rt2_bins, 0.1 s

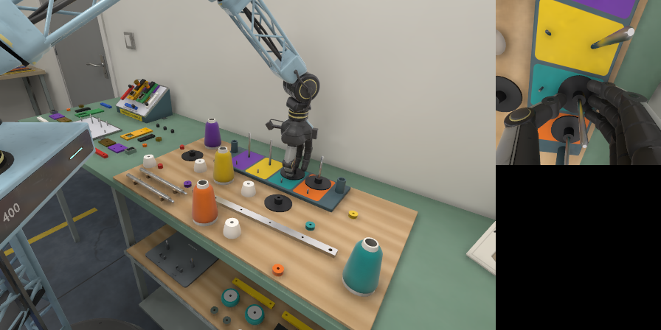R 718 407 52, 3 4 -100, 47 88 5, 38, tips 0 -33 175, 30 24 178, 0 28 178, -30 24 178. Base. Camera 531 -416 526, 3 87 -49, 100 -3 2

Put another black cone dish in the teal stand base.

0 128 128 137 128 128 128 182 128 128 128 128 128 128 128 128 128 128 128 128 128 128 128
